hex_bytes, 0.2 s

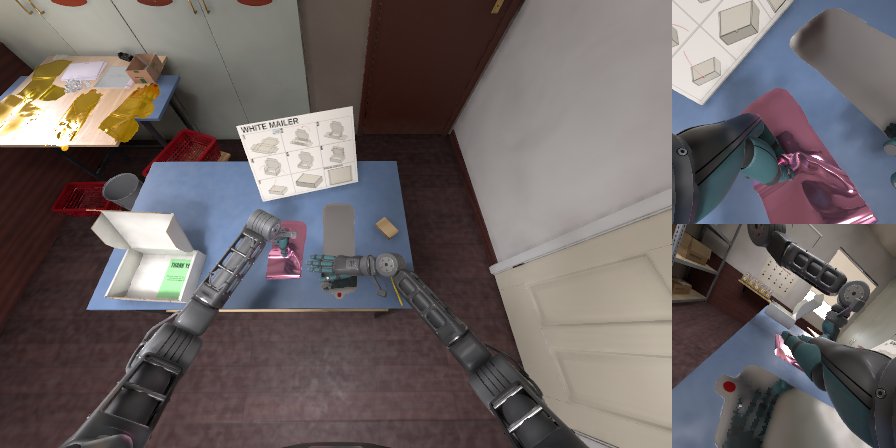R -4 795 192, -35 94 5, -93 -35 13, 30, tips 56 104 75, 26 143 97, 4 154 101, -18 145 98. L -190 797 274, -1 87 -50, -1 -50 -87, 0, tips 15 -38 125, 17 -52 125, 6 -45 64, -10 -42 57. Base. Head 0 64. Camera 1594, 0 90 44, 100 0 0

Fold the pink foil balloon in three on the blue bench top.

81C875839800800800B1A800800800800800800800800800800800800800800800800800800FE7800800800800800800800800800800800800800800800800800
